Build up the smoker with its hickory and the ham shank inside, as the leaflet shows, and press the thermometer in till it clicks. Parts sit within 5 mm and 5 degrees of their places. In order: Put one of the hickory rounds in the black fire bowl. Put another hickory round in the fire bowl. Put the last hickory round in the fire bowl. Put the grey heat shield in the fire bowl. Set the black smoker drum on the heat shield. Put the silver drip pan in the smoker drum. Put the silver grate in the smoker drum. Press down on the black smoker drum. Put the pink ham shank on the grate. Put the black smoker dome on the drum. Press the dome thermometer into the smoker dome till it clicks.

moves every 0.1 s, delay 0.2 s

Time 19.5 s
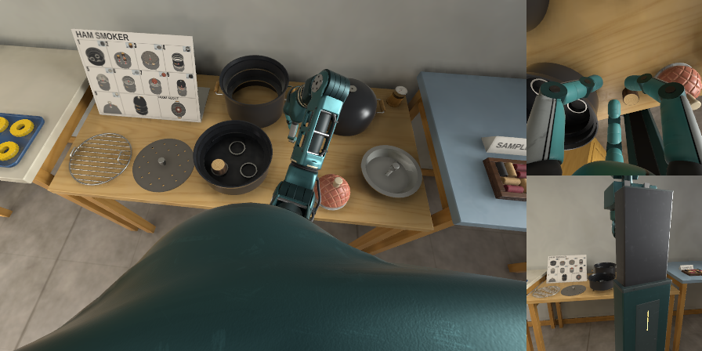C563 R525648365501600500558500419034t500474653i522513652m478513652e517623296

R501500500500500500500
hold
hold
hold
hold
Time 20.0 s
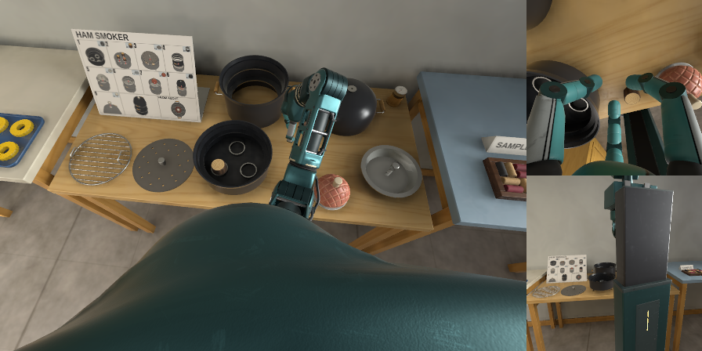C563 R525648366500600500559500419036t500473653i523513652m477513652e516623297

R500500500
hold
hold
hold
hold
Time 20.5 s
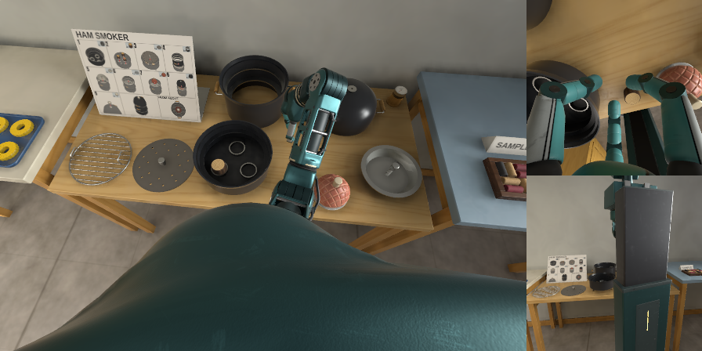C563 R525648366500600500559500419036t500473653i523513652m477513652e516623297

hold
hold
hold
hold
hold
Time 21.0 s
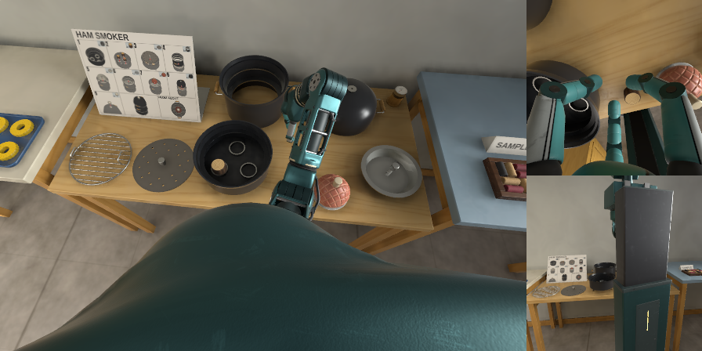C563 R525648366500600500559500419036t500473653i523513652m477513652e516623297

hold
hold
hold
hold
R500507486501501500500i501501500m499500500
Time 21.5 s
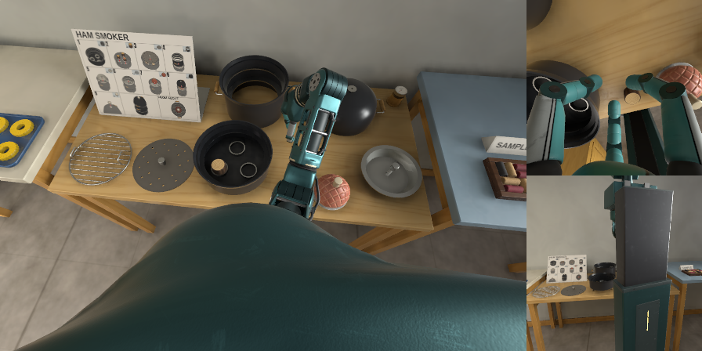C563 R525648366500600500559500419036t500473653i523513652m477513652e516623297

R500514472502501500500t500494500i506503500m494503500
R501520460503502499500t500489500i510506500m490506500
R501522455503503499500
R501523453500503500500m495503500
R501522456497503501500
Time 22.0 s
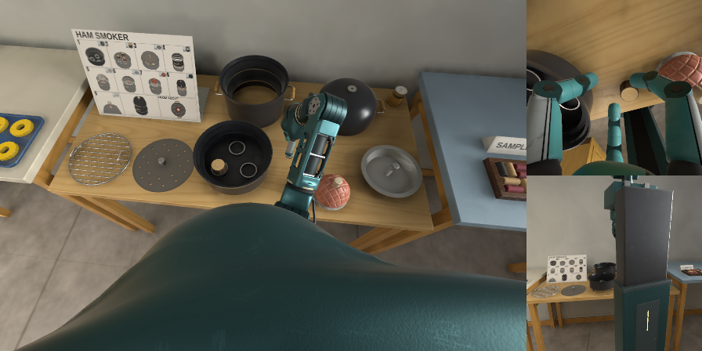C563 R525656351501600504556503417055t500464653i531518652m469518653e513633282

R501519465496502501500
R501514474497501501500
R501507486
R500503495
hold
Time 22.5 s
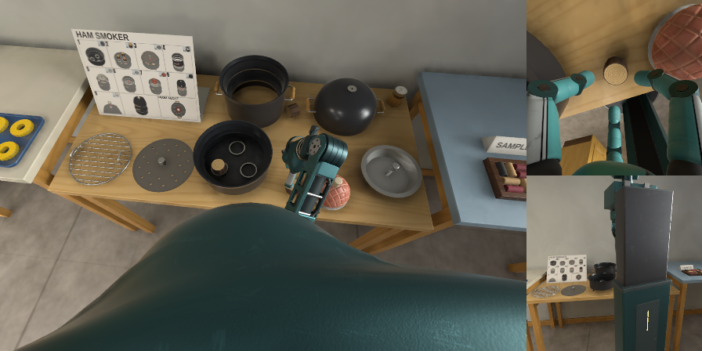C563 R526664334500600501553501416059t500462653i533519652m467519653e509638267

hold
R500512500
R500523500499500500500
R499529499
R499528500
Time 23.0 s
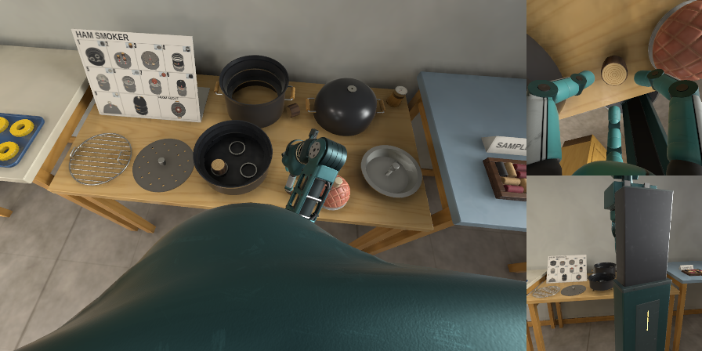C563 R526669334500600500554500416059t500462653i533519652m467519653e508638266

R500524500
R500518500
R500509500
R500503500
hold
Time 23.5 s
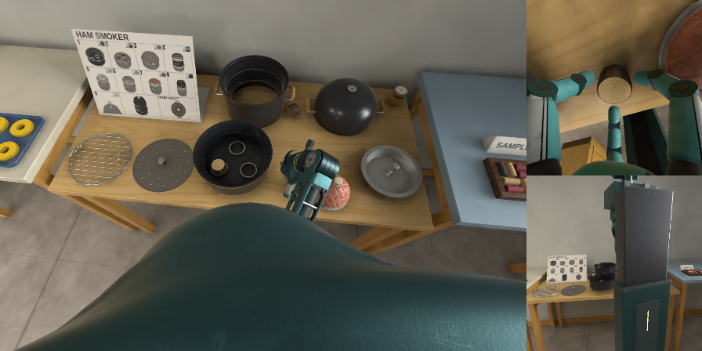C563 R526680334500600499554499416059t500462653i533519652m467519653e507639263

hold
R500500500t500506500i495497500m505497500
R500501500t500511500i490495500m510495500
Rt500504499i496498499m504498499
R500501500t500509497i489494496m511494496
R500501500t500514495i483490493m517490493
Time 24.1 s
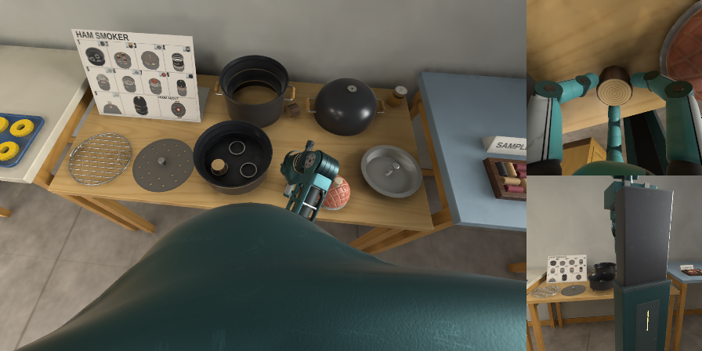C563 R526680334500600499554500416046t500470653i527516653m473516653e507639263

Rt500516494i480488491m520488491
Ri481489492
hold
R500498500
R500486500
R500472501500499500500
R499460502500496500500
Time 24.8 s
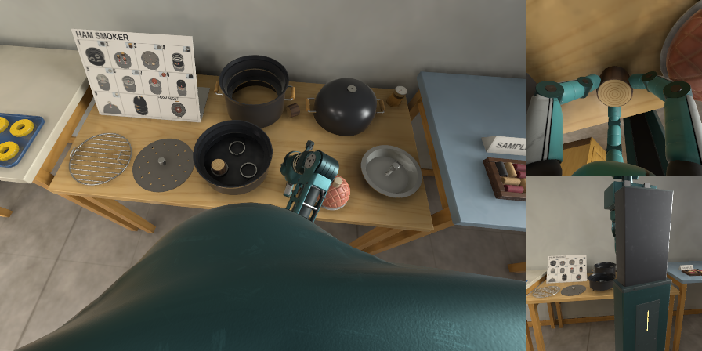C563 R526678334500600499554500416042t500471652i526515651m475515651e507639263

R497452504500493500500
R495450508500492500500
R492453513499492500500
R486460521499491500500
R480469529499490500500
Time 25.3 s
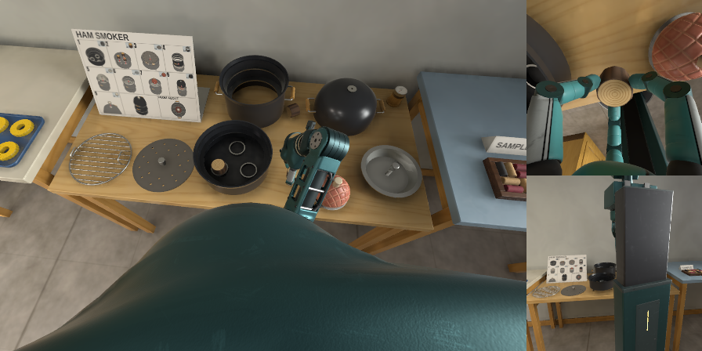C563 R524657337500600500561500421042t500471652i526515651m475515651e511637271

R471480532500490501500
R464488530500490501500
R457492518500490500500
R453493505500491500500
R452497494501492500500
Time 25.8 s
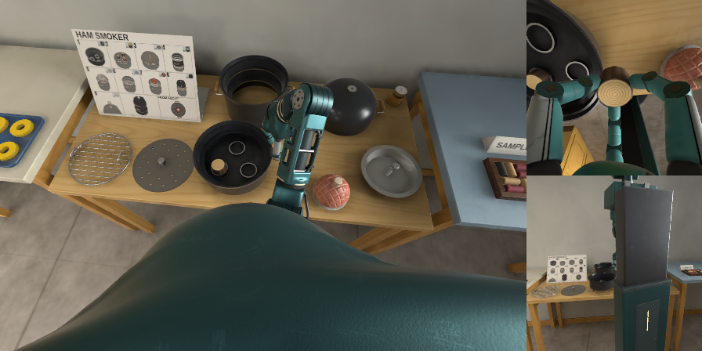C563 R507645351500600499576499435042t500471652i526515651m475515651e509629290

R456502489501493501500
R468510489500495501500
R482514494500497501500
R493511497
R499504499500499500500
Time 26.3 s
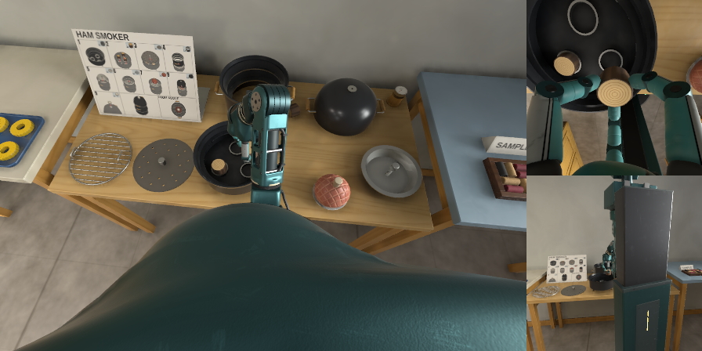C563 R489646347500600499582499443042t500471652i526515651m475515651e501631288

hold
hold
R499512500
R498525500
R499533500
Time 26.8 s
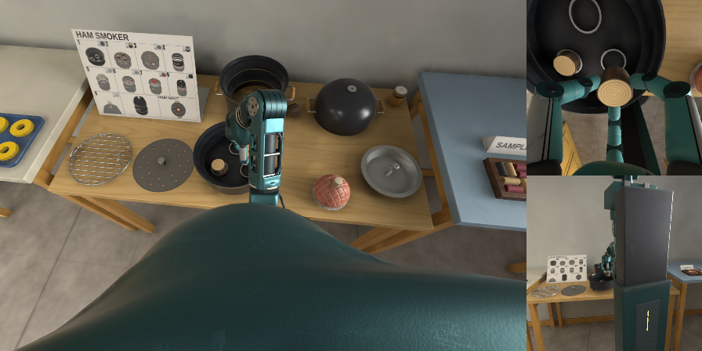C563 R488648347500600500583500444042t500471652i526515651m475515651e500632286

R500533500
R500532500
R500528500
R500522500
R500515500
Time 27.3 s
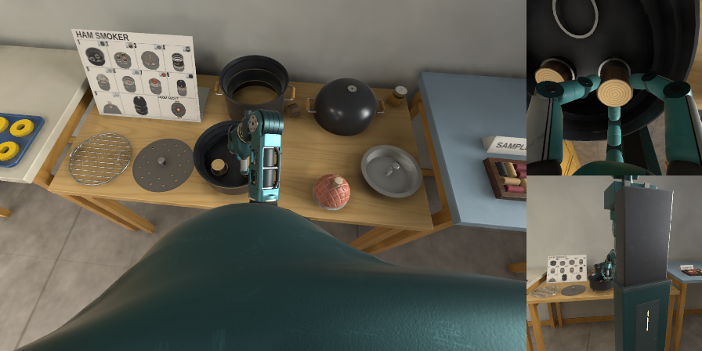C563 R488665347500600499583499444042t500471652i526515651m475515651e500635279

R500512500
R500511500
R500506500i481488492m518489492
Ri481488492
Ri481488492
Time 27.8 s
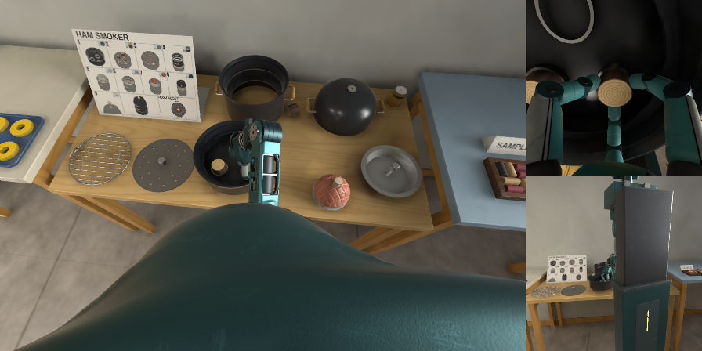C563 R488673347500600499583499444042t500471652i526515651m475515651e500636275

Ri481488492
Rt500511496i486491494m514492494
Rt500504499i495497499m505497499
R500500500t500499500i501500500m499500500
Rt500499500
R500499500t500498500i501501500m499501500
Rt500498500i502501500m498501500
Rt500496500i503502500m497502500
hold
Rt500497500m497502500
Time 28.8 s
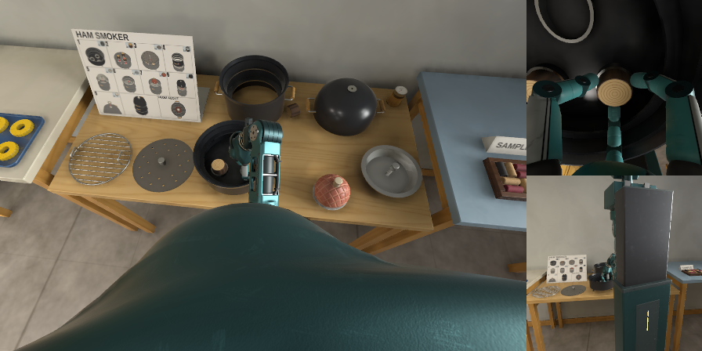C563 R488672347500600499583499444048t500468652i529517652m472516652e500636275

R500498500t500498500i503501500
R500488500t500497500i504502500m497502500
R500477500i504502501
R500471500
R500469500i500500501
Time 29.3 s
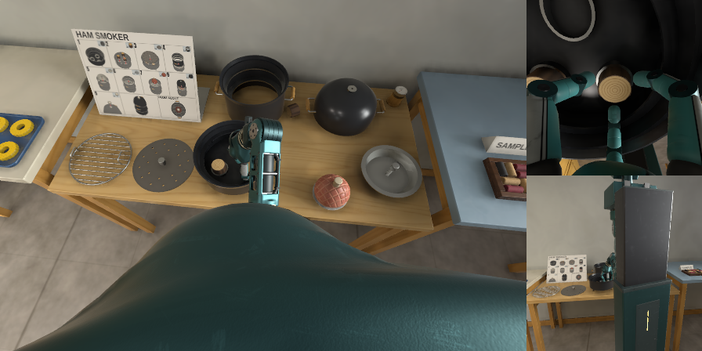C563 R488667347500600500583500444059t500462652i533519652m468519652e500636277

R503467500501503501500i499500500
R508466500502506502500
R522473498504509503500
R535482497507513504500
R541492497509516504500
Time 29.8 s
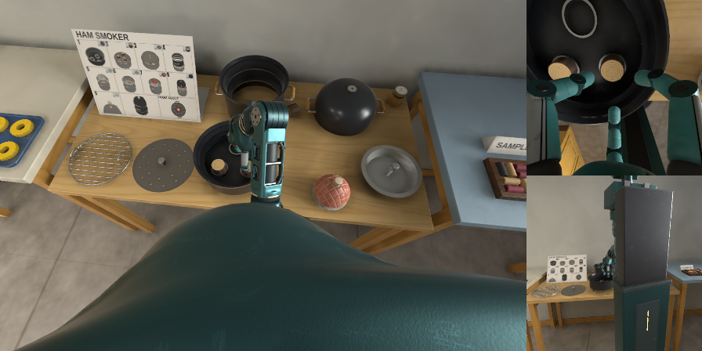C563 R490652347498600502580503440060t500462652i533519653m467519652e501634281

R541499497509516504500
R538504498509516504500
R536506499510516504500
R534506500510517504500
R534506502509517504500
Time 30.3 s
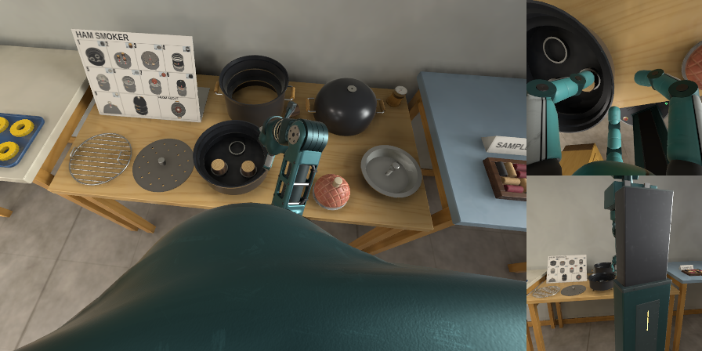C563 R512650346493597522556522420060t500462652i533519653m467519652e508637270

R534506505509517504500
R533507508508517505500
R533507511507517506500
R533507514506517506500
R533507517506517507500
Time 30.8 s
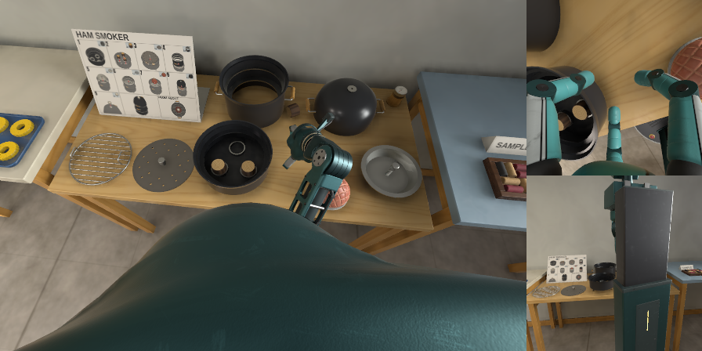C563 R530653350493592538527538412060t500462652i533519653m467519652e509639263

R532507520505517508500
R532507523504517509500
R533507526504517509500
R535511529504517509500
R535515529504516509500
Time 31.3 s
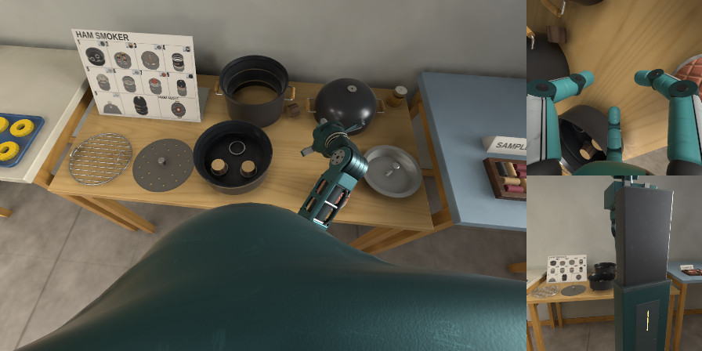C563 R545657360492588547496547412060t500462652i533519653m467519652e513638266

R527519523504513507500
R518520515503509504500
R508513507502505502500
R502504502
R499501500
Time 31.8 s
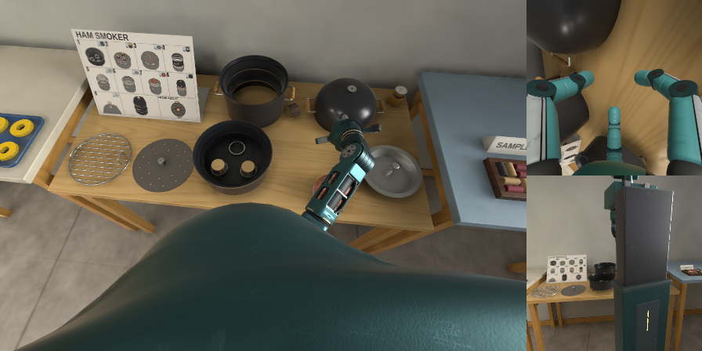C563 R560665372492584554470549418060t500462652i533519653m467519652e519634274

hold
B501500501
B509500505
B524500513
B539501522
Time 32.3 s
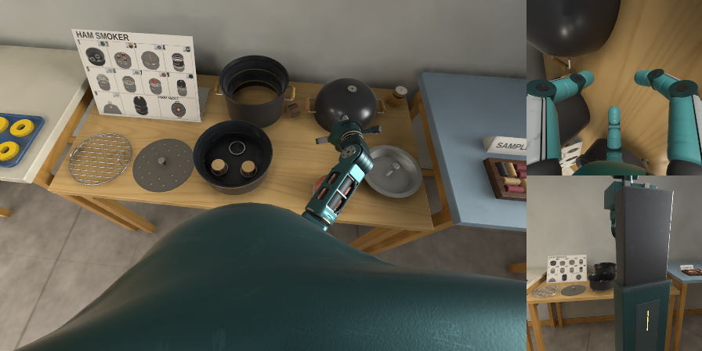C563 R559666372492584554470550419060t500462652i533519653m467519652e519634274

R498503505 B550501528
B553501529
B549501526
B537501521
B522500512
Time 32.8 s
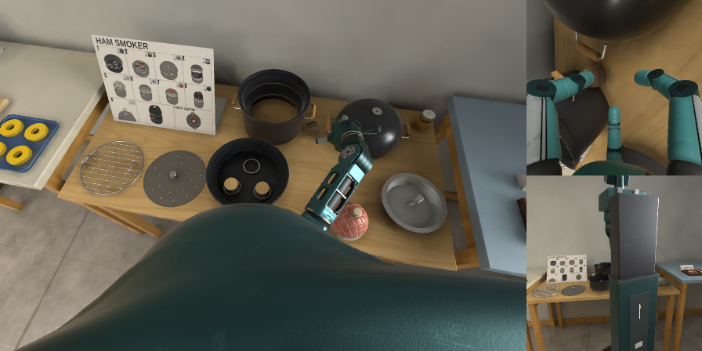C563 R559666371492584554470549419060t500462652i533519653m467519652e520634270

R501497496
hold
hold
hold
hold
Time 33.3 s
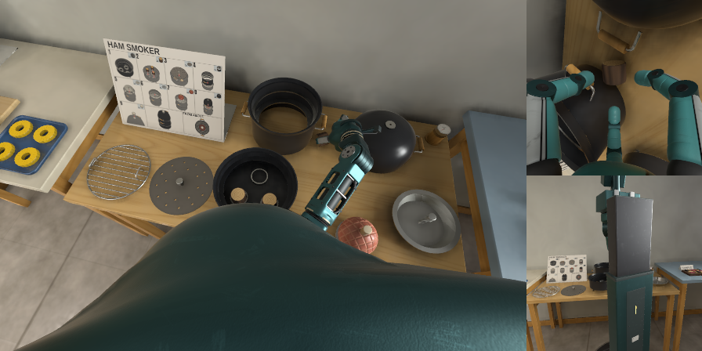C563 R559665372492584554470550419060t500462652i533519653m467519652e519634275

R498509507501499499500
R497517511501499498500
R497520512501499498500
R497520512
R498519513
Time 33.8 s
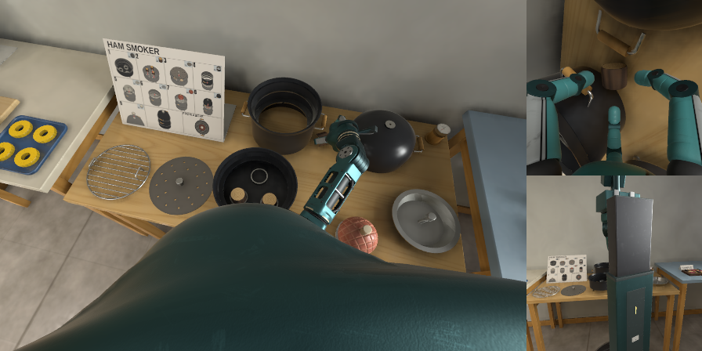C563 R559670375493583555471551419060t500462652i533519653m467519652e519634275

R498518513
R499515510
R499511507
R499506504
hold
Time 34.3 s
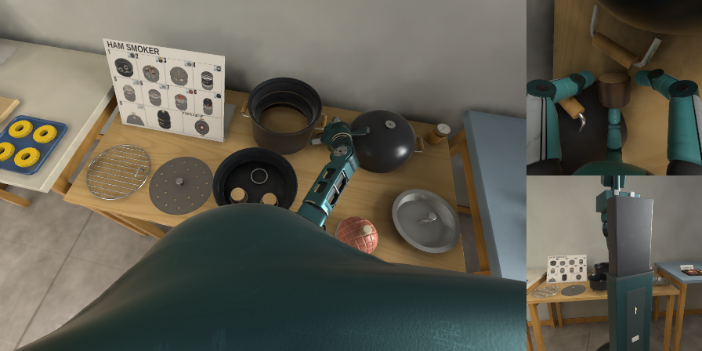C563 R558679381493583555472551419060t500462652i533519653m467519652e521631280

hold
hold
Rt500504501i495497500m504498501
R500501500
R500502501t500505500i495497500m504498500
Rt500506500i496497500m505497500
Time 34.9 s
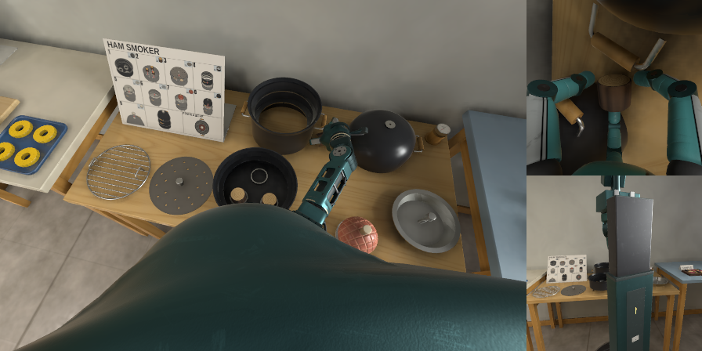C563 R558680382493583555472552419055t500464653i531518653m468518653e521631281

Rt500504499i497498499m504498499
Rt500508497i490494496m510494496
Rt500514494i483490492m518490492
Rt500516494i480488491m521488491
R500499499
